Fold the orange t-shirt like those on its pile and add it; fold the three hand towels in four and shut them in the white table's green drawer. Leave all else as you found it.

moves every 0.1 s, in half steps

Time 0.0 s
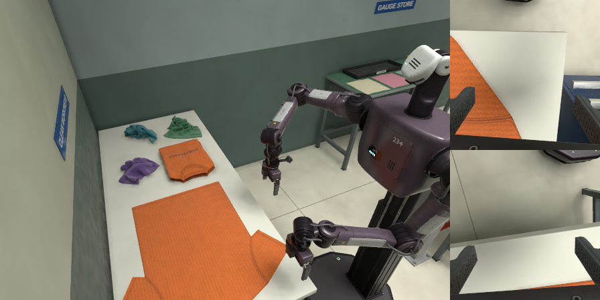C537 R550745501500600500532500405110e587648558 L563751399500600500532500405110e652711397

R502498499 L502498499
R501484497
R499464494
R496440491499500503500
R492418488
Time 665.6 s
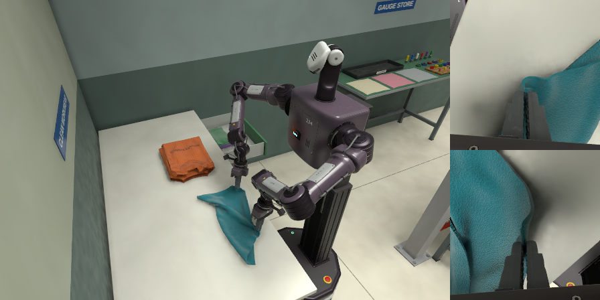C537 R510763518488597477544526586004e519662602 L532771456482597481431474432003e556669405

hold
hold
hold
L502482495
R503498501 L498464492
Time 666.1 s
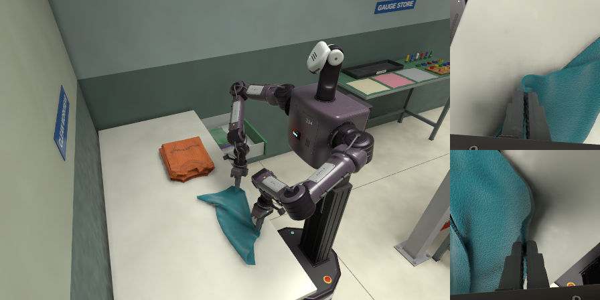C537 R510763518488597477544526586004e518662601 L532768456482597481431474432003e557669404

R504498503498500501500 L492448484e498460486
R506500504 L489436476e498444481
R504500505 L483434468e508446474
R504500505 L478440462
R505502502 L471450452499500498500
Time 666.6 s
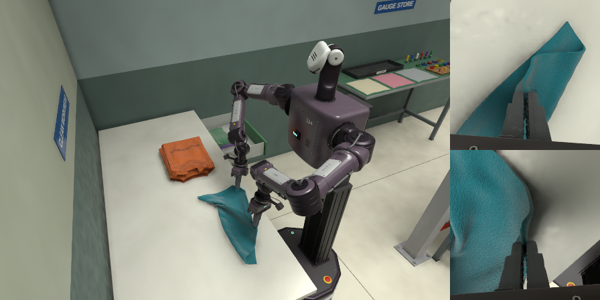C537 R510763519488596476544526586004e519662603 L527752448482597481431474432003e558656398

R505502502 L464462446499504498500
R505502502 L459472442499506498500
R507504501500498500500 L458480443499506498500
R507504501 L457484441500508500500
R504504500501498502500 L454486440498508501500
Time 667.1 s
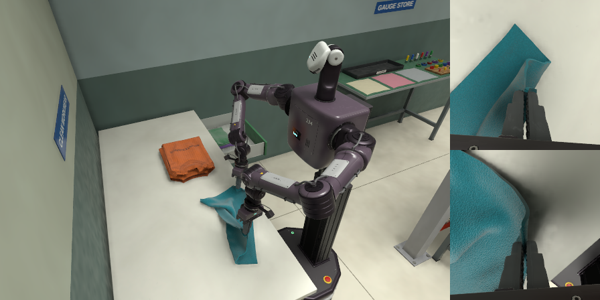C537 R511765519488597477543526586004e520662603 L515746432483597481427475437003e565650390

R504506500501496502500 L454490440497508499500e508484489
R506506499 L454492440499508498500e506486493
R504504500498498501500e496498495 L453498442499508498500e506494495
R502504499499498503500e495496494 L455504442499508498500e498500501
R500504500501496502500 L457514445501508497500e494504505
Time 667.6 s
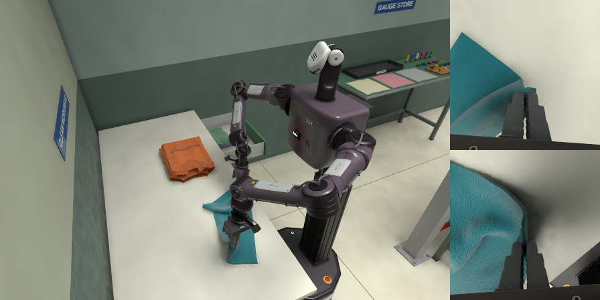C537 R512767519488596477541526587004e519662603 L501746416484597482422476443003e567647388

R503506501 L457526447501508497500e488514512
R502504499500496500500 L459534451501508497500e480518518
R502504499501496502500 L460540452501508497500
R503504501501496502500 L462544456501508497500
L465544459501506497500
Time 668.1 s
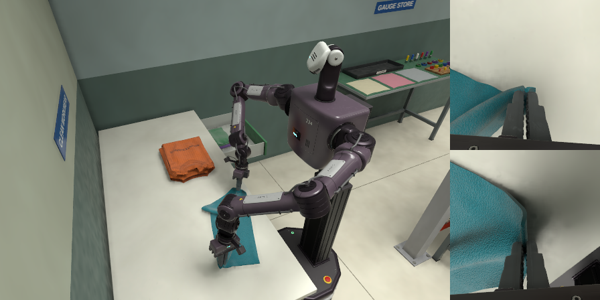C537 R512768519488597477538526589004e519663602 L490757403486598485417480448003e562652393

R502502499498498501500 L474538468500504500500
R502502499 L483526477500504500500
R504500500500498500500 L492512488
hold
hold
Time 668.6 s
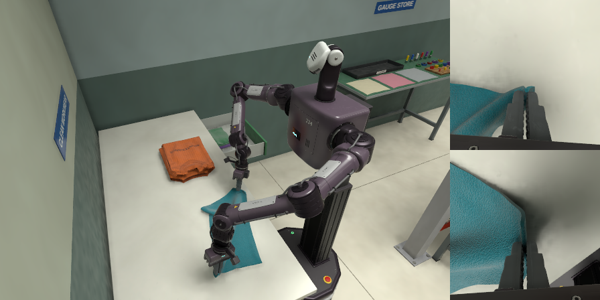C537 R512768519488596476537526589004e519663602 L486762399486598485416480450003e559657397

hold
hold
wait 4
R496482497501500502500 L504498498500502500500
R489460492499502503500 L503498496500504500500
R478438486498504505500 L503498496501504502500
